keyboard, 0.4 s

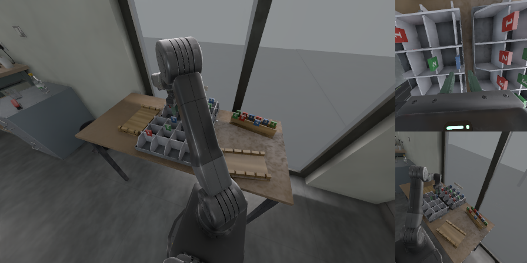R -141 523 685, -1 100 1, 32 0 95, 31. Base. Head 19 46. Camera 690, 0 72 69, 100 0 0

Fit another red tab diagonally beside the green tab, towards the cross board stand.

> d88 w9 e2
